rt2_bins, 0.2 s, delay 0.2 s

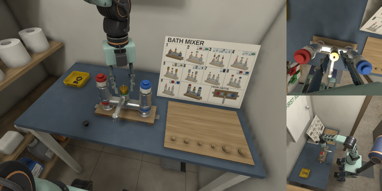R 446 -67 163, 0 0 -100, 43 -90 0, 46. Base. Camera 62 -217 528, 69 12 -71, 19 -98 2

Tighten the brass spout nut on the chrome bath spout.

0 128 128 128 129 127 220 170 128 128 128
